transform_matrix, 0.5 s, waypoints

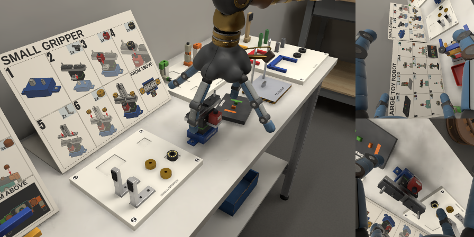R 665 -157 950, 7 1 -100, -6 100 1, 167, tips 0 -94 179, 146 0 158, 0 93 179, -142 0 161. L 659 499 1186, 51 -70 -50, -86 -48 -19, 195, tips 0 110 179, 110 0 179, 0 -110 179, -110 0 179. Camera 296 391 1387, 55 -60 -58, -75 -67 -1
right matrix: -0.996 -0.063 0.066 0.665 -0.063 0.998 0.010 -0.157 -0.066 0.006 -0.998 0.950; gripper: 0.167; thumb: 0.000 -0.094 0.179; index: 0.146 0.000 0.158; middle: 0.000 0.093 0.179; ring: -0.142 0.000 0.161
left matrix: 0.112 -0.855 0.506 0.659 -0.524 -0.483 -0.701 0.499 0.844 -0.187 -0.502 1.186; gripper: 0.195; thumb: 0.000 0.110 0.179; index: 0.110 0.000 0.179; middle: 0.000 -0.110 0.179; ring: -0.110 0.000 0.179

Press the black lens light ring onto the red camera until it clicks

right matrix: -0.980 0.195 0.041 0.650 0.195 0.981 0.004 -0.111 -0.040 0.012 -0.999 0.960; gripper: 0.134; thumb: 0.000 -0.081 0.179; middle: 0.000 0.072 0.179; ring: -0.146 0.000 0.158
left matrix: 0.112 -0.855 0.506 0.658 -0.524 -0.484 -0.701 0.499 0.845 -0.187 -0.502 1.185
